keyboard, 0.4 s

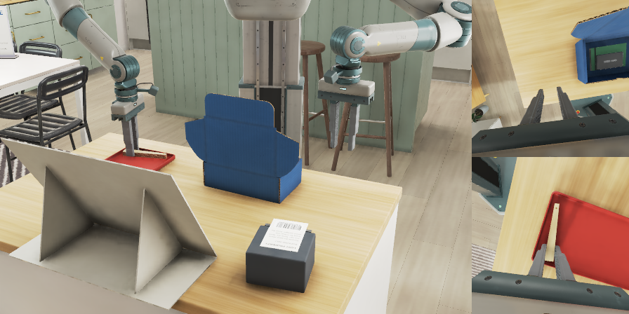R -331 654 1562, 0 100 0, -28 0 -96, 21. L 264 532 1293, 0 100 0, -87 0 49, 34. Base. Camera 674, -1 40 92, 100 2 0

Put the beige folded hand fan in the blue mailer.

R> d2 r17 s1 x8
